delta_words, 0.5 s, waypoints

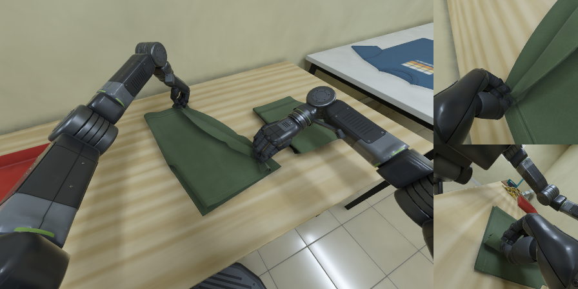R 131 422 294, -38 90 -20, -79 -43 -43, 0, tips 17 48 121, 20 61 126, 4 56 124, -12 53 122, -28 55 109. L -178 422 574, -31 95 -6, -79 -29 -54, 0, tips 19 -48 121, 24 -60 126, 3 -51 123, -12 -51 122, -28 -52 109. Base. Head 11 40. Camera 455, -3 76 65, 100 3 0

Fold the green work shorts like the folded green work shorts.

R right 4 up 1 tipaway 1 tipright 1 open 11t498483504i501500499m500505501r500509500l500509500 L right 4 away 3 tipaway 1 tipright 1 open 11t495518504i498500499m500490503r499491500l500491500 B500500500 E499501
